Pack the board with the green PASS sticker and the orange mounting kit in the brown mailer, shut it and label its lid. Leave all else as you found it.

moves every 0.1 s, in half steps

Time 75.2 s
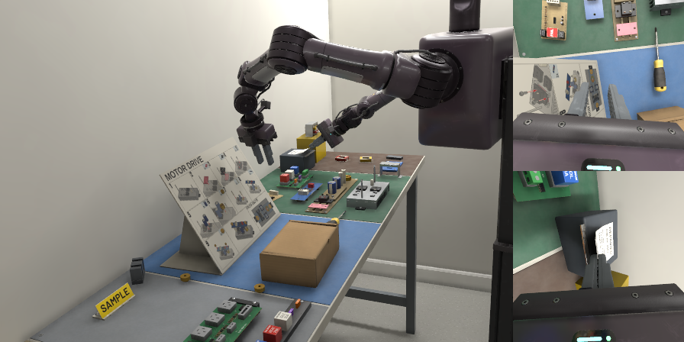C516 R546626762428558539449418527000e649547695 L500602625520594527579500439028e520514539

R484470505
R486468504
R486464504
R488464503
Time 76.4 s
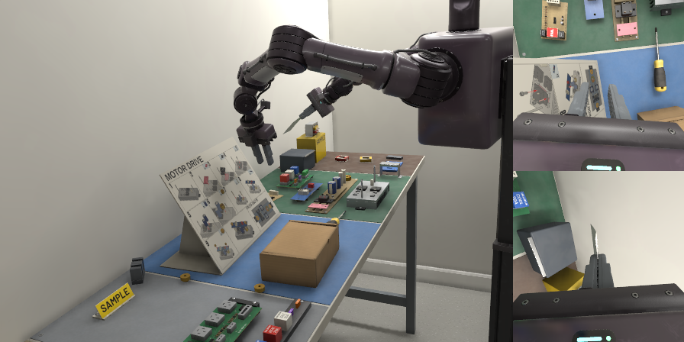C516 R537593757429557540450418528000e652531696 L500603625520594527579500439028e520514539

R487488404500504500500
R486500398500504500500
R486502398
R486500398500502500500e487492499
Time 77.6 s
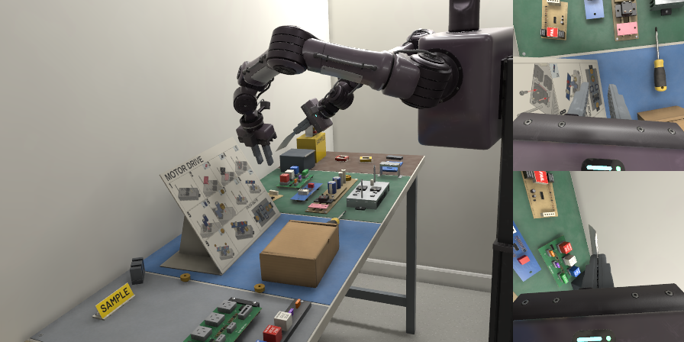C516 R527594690432557546452418532000e641528694 L500603625520594527579500439028e520514539

R488502399500504500500
R487502400500504500500e421514469
R487500400500504500500e414514462
R488500401500504500500e415518454
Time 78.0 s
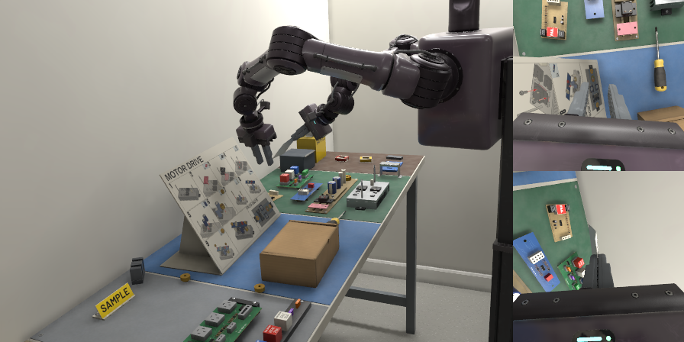C516 R524595667433557548454418533000e624531687 L500603625520594527579500439028e520514539

R488502406500504500500e416520449
R492502427
R497500450500502500500
R501498476
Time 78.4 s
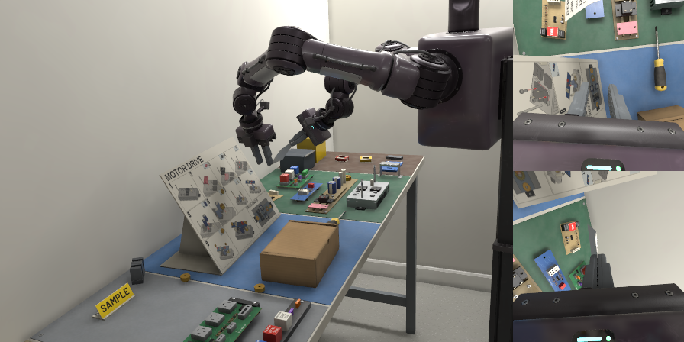C516 R522595653434557549454418534000e610534678 L500603624520594527579500439028e520514539

hold
hold
hold
hold
hold
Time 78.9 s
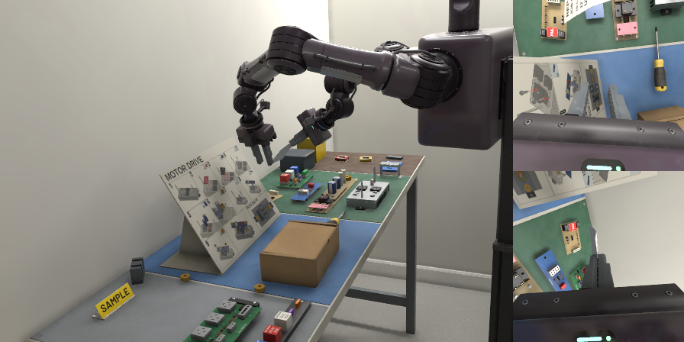C516 R522595653434557549454418534000e609535677 L500603625520594527579500439028e520514539

R504500500
hold
hold
hold
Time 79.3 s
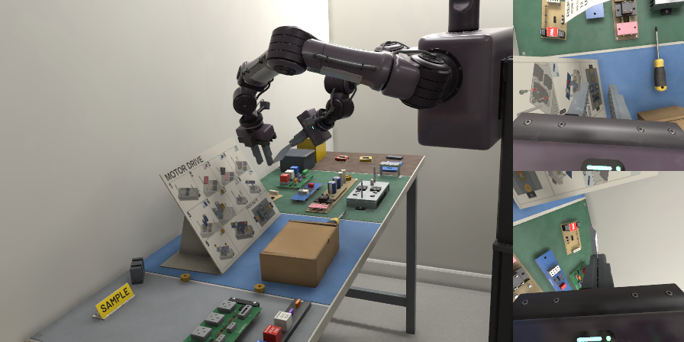C516 R522596653434557549454418534000e609535677 L500603624520594527579500439028e520514539

R504498500 B498502501
B493507505
B484515510
B476523515
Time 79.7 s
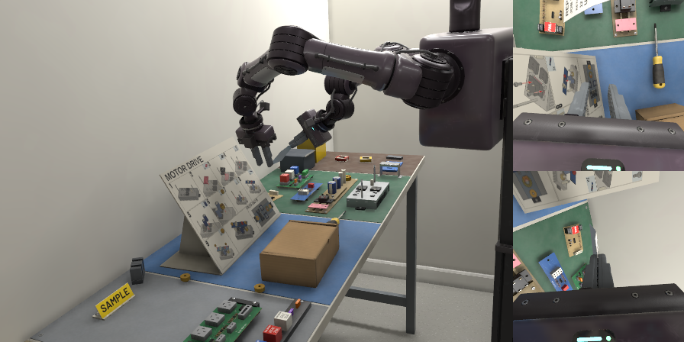C516 R521596650434557548454418534000e609535672 L500603621520594527580500440028e521514533

B468530519
B463535523
B458539526
B455542528
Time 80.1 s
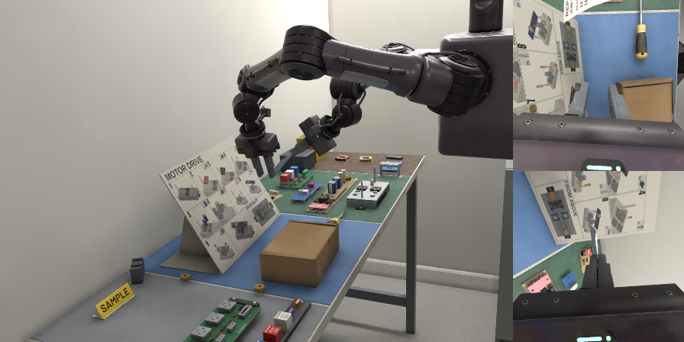C516 R520595621431557544452418530000e605535648 L500602591518594528584500445028e528514503

R504500502 B453543528
B453543529
B454542528
B457539527
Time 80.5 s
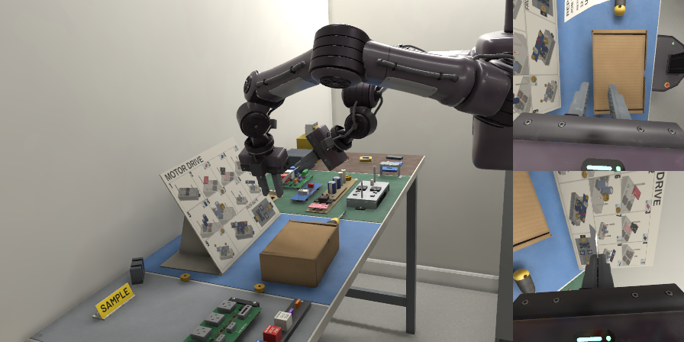C516 R522595578427557537449418525000e604535617 L505602546515594530589500454028e539514466

B462536524
B467531520
B474524516
B482517512
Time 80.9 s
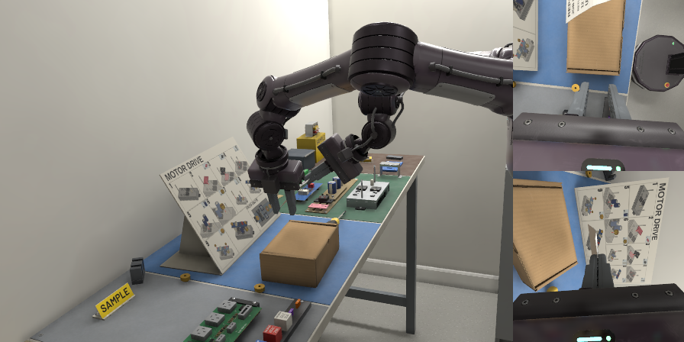C516 R525595549424557533447418522000e605535595 L510602516513594531591500460028e550514440

B490510507
hold
hold
hold
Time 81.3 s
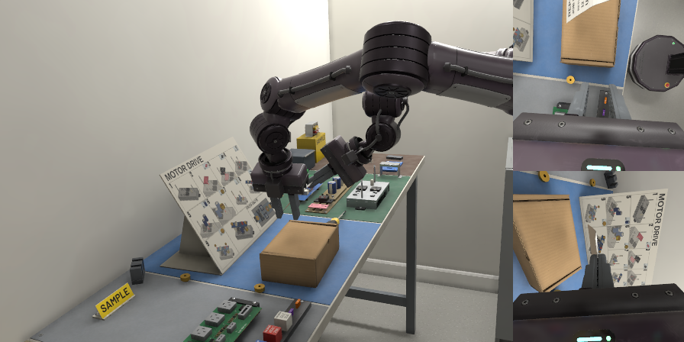C516 R526596546424557531447418521000e605535591 L511603512513594531592500461028e552515436

hold
hold
R497516502 L507496496
R484540512 L504498500
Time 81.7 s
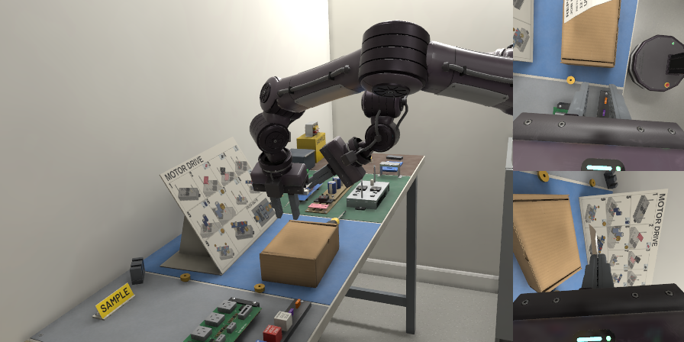C516 R525597546424557531447418521000e605535591 L511602512513594531592500461028e552514435

R478562521
R481572522
R499564510498502501500e498518497
R520548494e494516494 L504500502
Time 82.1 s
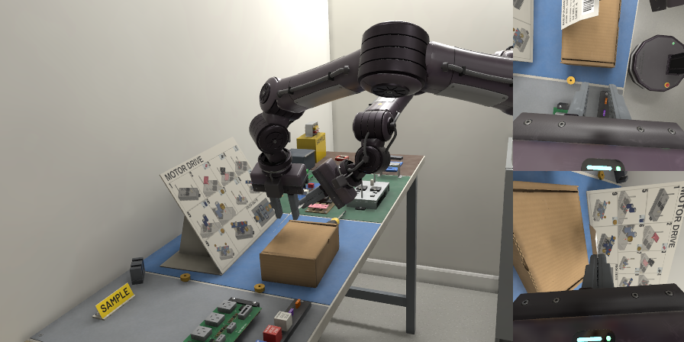C516 R521612550424557532448418522000e605540591 L511603512513594531592500461028e552514435

R528534487e496512493 L505506516
R525526491 L506514536
R520524494 L505526561
R519524497 L503536581
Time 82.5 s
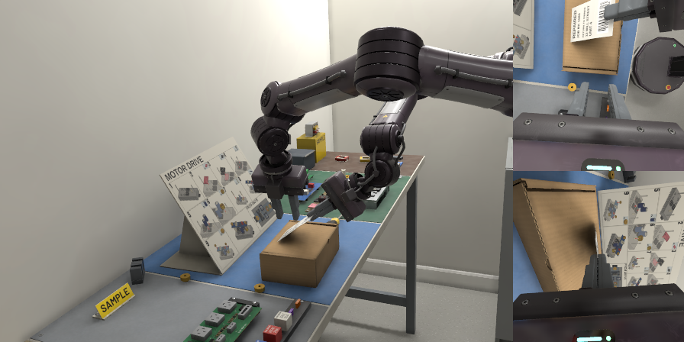C516 R526619547424557532448418522000e605543590 L511606520513594531592500461028e550517442

R517526497 L505538587
R514526496 L507538586
R513524494 L504538582
R513524494 L507540578
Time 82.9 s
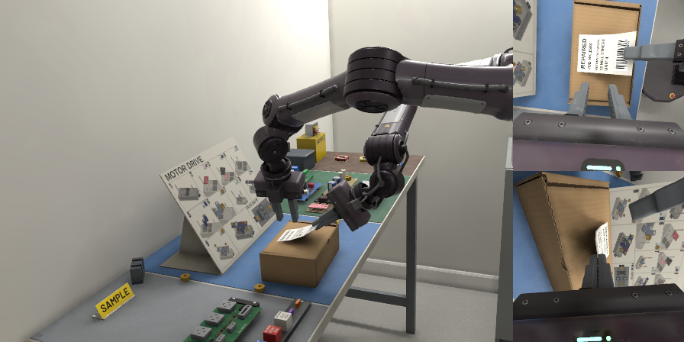C516 R528625546424557532448418522000e604546590 L511616539514594531592500461028e550525461

R510524496 L511542566503498501500
R506524499 L515544550
R503514498 L515544535
L515542524
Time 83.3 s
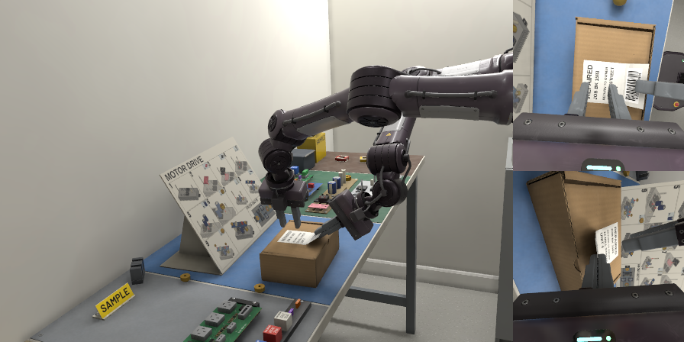C516 R529630546424557532448418522000e604548588 L514626551513594532592500461028e554534473

L510532512
L507522503
L505518497
L502514496
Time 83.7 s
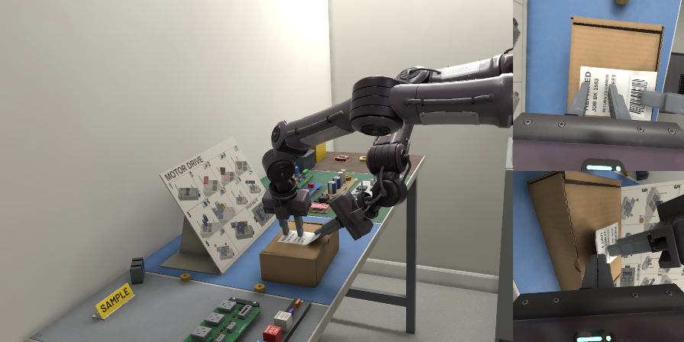C516 R529630546424557532448418522000e604548588 L515632553513594532592500461028e555538476

L503508498
hold
hold
R503498498500500500512
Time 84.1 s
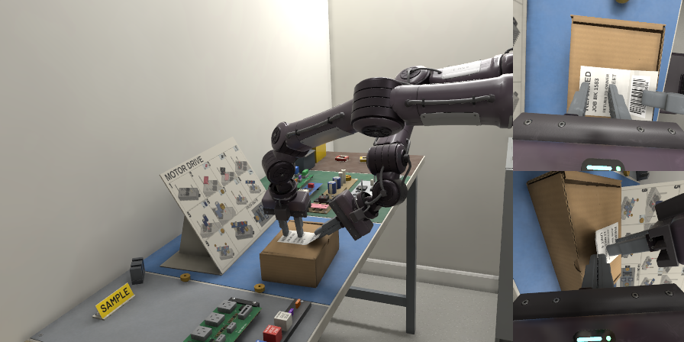C516 R529630546424557532448418522000e604547588 L515632553513594532592500461029e555539477

hold
hold
hold
hold
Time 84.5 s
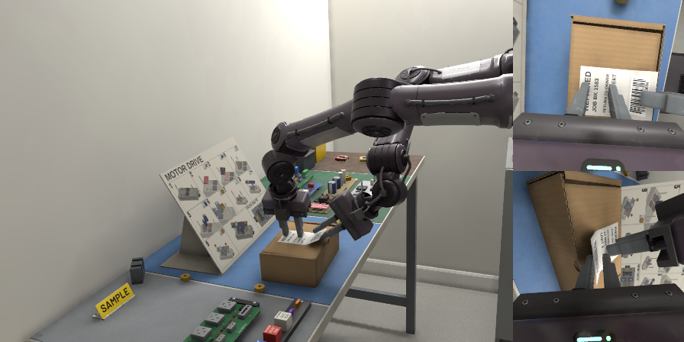C516 R529630546424557532448418522012e604547588 L515632553513594532592500461029e555539477

hold
R508494497
R516488495
R521486492
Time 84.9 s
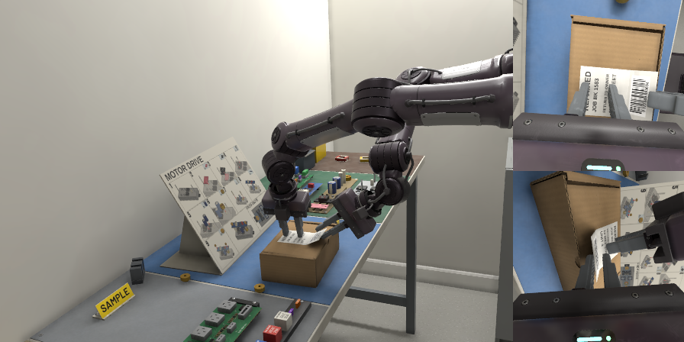C516 R532628545424557532448418522012e605548589 L515632554513594532592500461029e555539477

R528488487
R533488493501500497500e506510506
R539486502500500496500e510506515
R541482524496500490500
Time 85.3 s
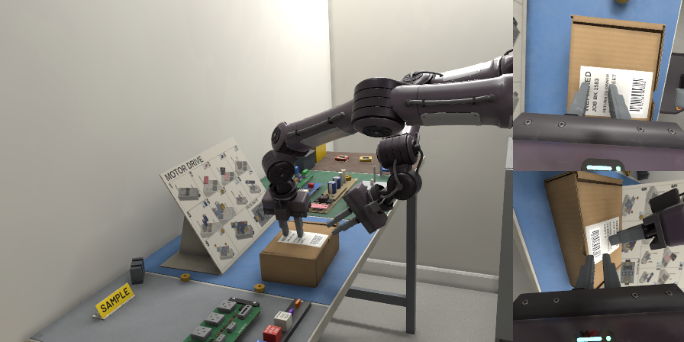C516 R538626544425558532446419522012e607551592 L515632554513594532592500461029e555539477

R545478557493500481500
R543472579488500474500 L503508498498500501500
R535466586485500469500
R530460585486500466500e570448562 L503498498
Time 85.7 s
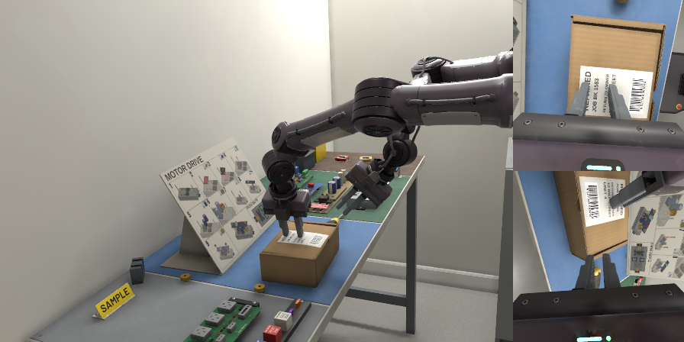C516 R548619562440576525430435529012e620543607 L515632554513594532592500461028e555539477

R526458583487500468500e566452548 L505482497
R523464571489500471500 L514470491
R520472551492500479500 L533474481e485470465
R515482528494500487500 L546486476
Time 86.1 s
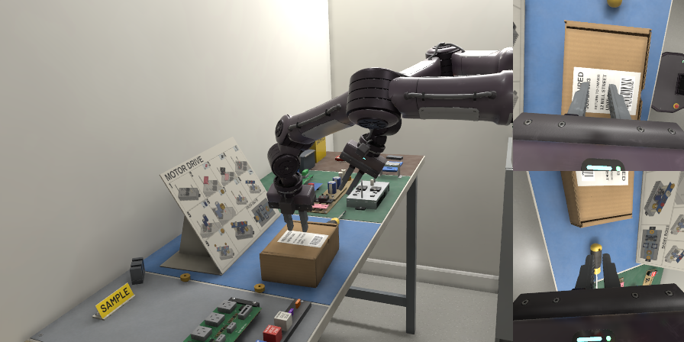C516 R552612577455587518419451534012e633535615 L519628552513594531592500461028e553534472

R507490507 L548500475
L536510482
L515518490
L505522497
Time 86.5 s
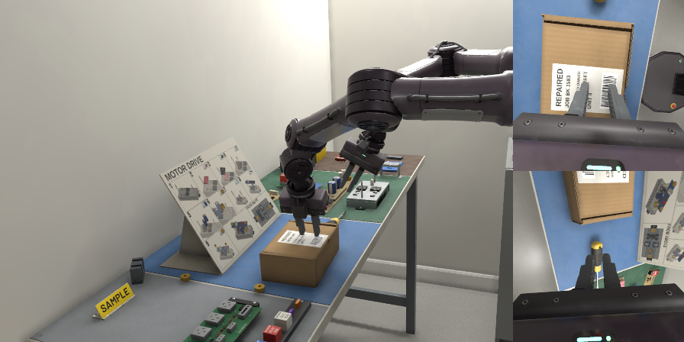C516 R552611577456588518419453534012e634535616 L525631549513594532592500461028e551533465

L503522498
L503514498
L502506496
hold
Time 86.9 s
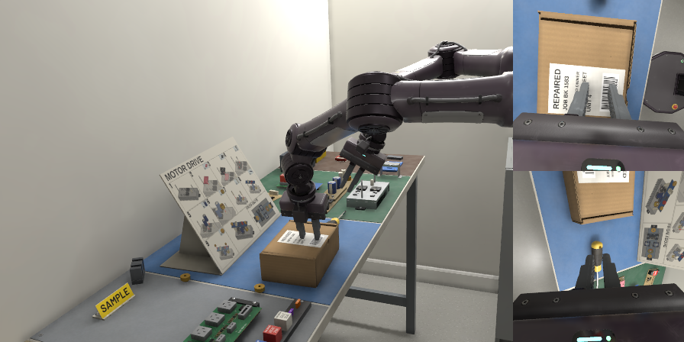C516 R553611577456588518419453534012e634535616 L525633549513594532592501461028e551535466

hold
hold
hold
R497500499
hold
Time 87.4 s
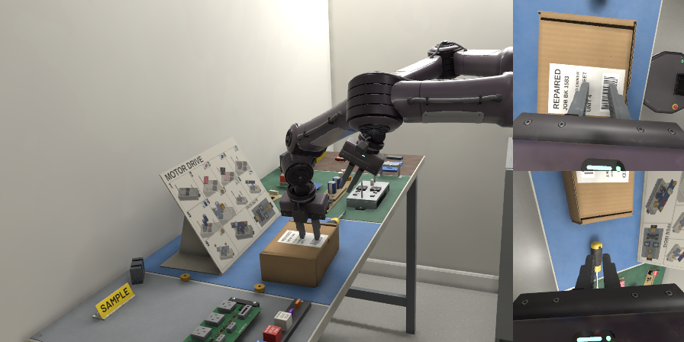C516 R552612577456588518419453534012e634535616 L525633549513594532592501461028e551535466

R499500498
hold
hold
R502498499502500499540 L502484496499500498540
R502498499502500499540 L503460493499500498540
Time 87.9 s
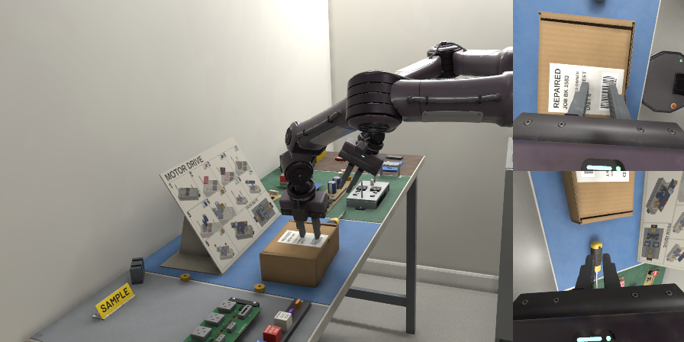C516 R552612577456588518419453534012e633535616 L525632549513594531592500461028e551534465

R501498497500500500540 L500434481500500500540
R502498496500500500540 L502426461500500500540
R504496495500500500540 L501434438500500500538e494456442
R504496495500500500540 L500450417e495464425
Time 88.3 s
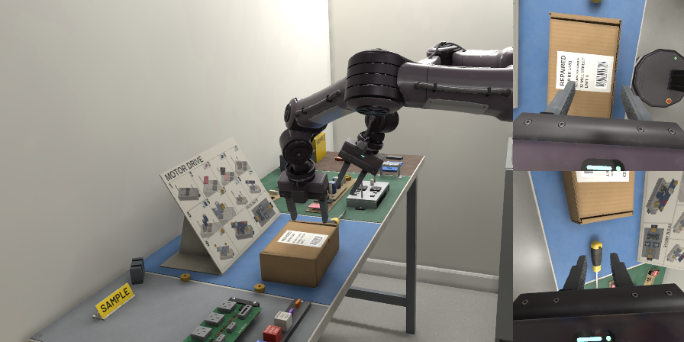C516 R552612577457588518418453534041e633535616 L525616539513594531592500462068e549525455

R501498497500502500540 L496458408e499470420
R499500498500502500531 L495458409e505472421
R502500499 L497460412e510472430
L499462420
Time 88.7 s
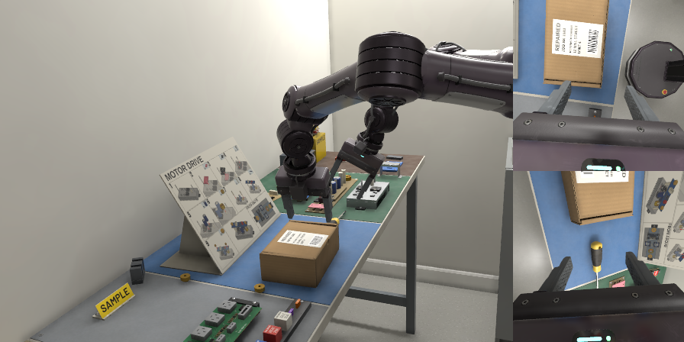C516 R552612577457588518419453535080e633535616 L524607519513594532592500461080e551518436

L501470438
L501478457
L501490478
L501498494500500500500
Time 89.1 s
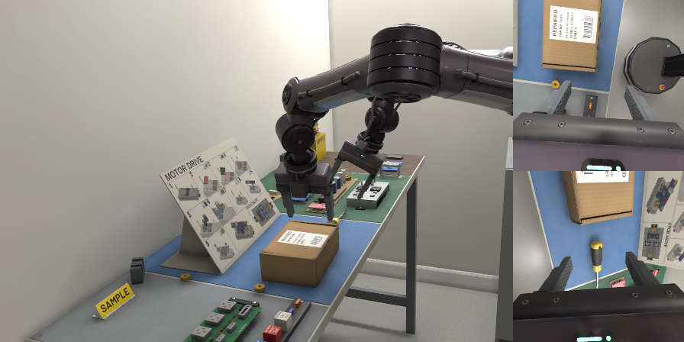C516 R552612577457588518419453535080e633535616 L523603512513594532592500461080e553516427

hold
hold
hold
hold
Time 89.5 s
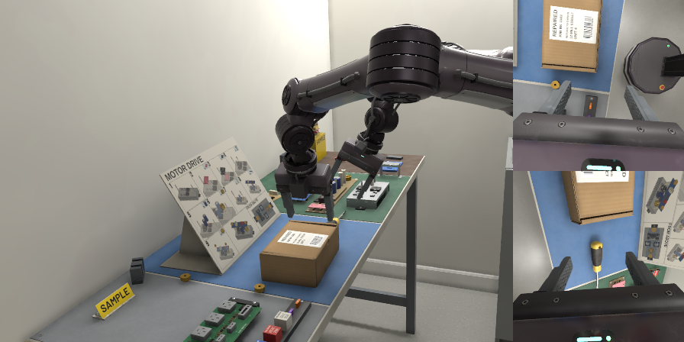C516 R552612577457588518419453535080e633535616 L524604512513594532592500461080e553516427

R503498498 L502498499
R506498499
L501498502
hold
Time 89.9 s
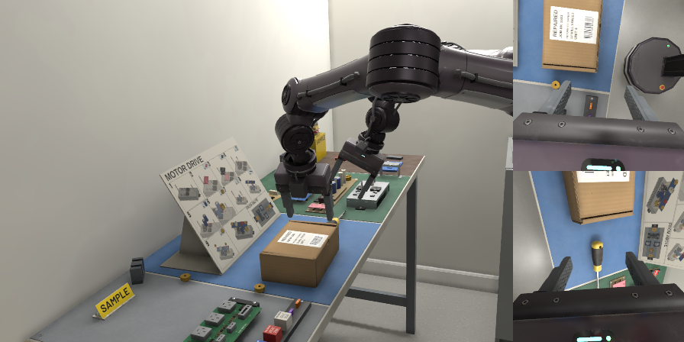C516 R552612577457588518419453535080e633535616 L523603512513594532592500461080e553516427

R502498499
hold
hold
hold
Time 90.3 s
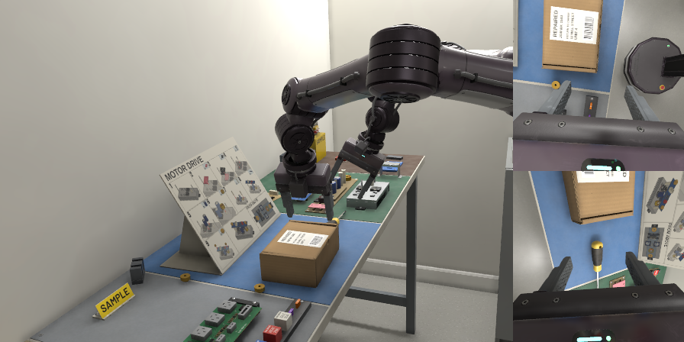C516 R552612577457588518419453535080e633535616 L523603512513594532592500461080e553516427

hold
hold
hold
hold
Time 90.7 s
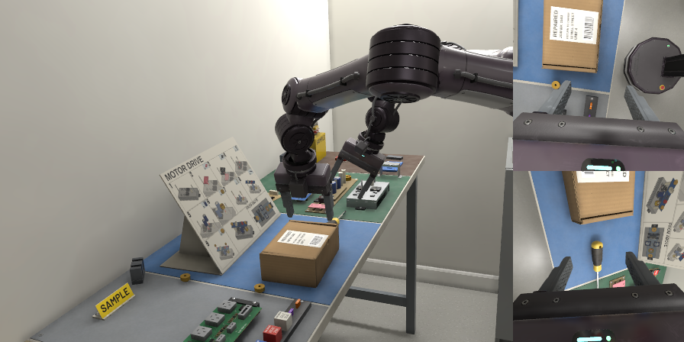C516 R552612577457588518419453535080e633535616 L523603512513594532592500461080e553516427

done
